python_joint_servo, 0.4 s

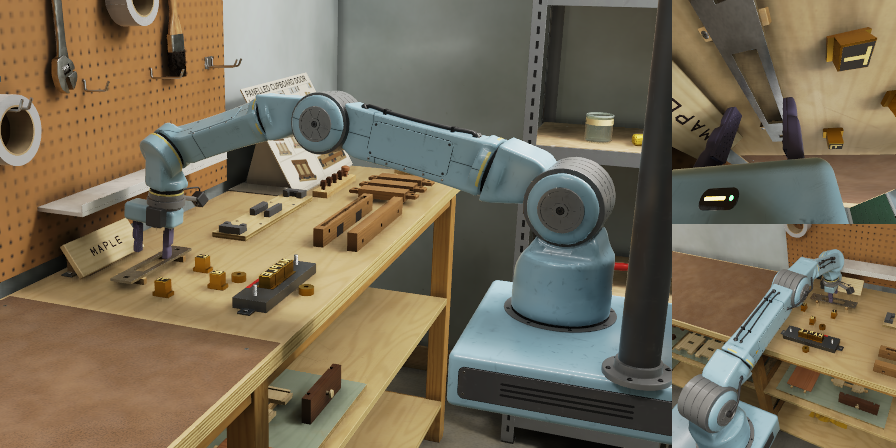R joints 6 73 5 38 -26 76 -114, 790 -56 43, 9 0 -100, -100 1 -9, 51. Torso joints 538. Base. Camera -49 1279 551, 33 -90 -28, -94 -35 1
arm.servo_j([0.103, 1.271, 0.087, 0.660, -0.457, 1.328, -1.983])
arm.gripper.move(0.051)
torso.move(0.538)
base.move(0.000, 0.000, 0.000)

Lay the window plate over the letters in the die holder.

arm.servo_j([0.105, 1.293, 0.091, 0.655, -0.454, 1.308, -1.985])
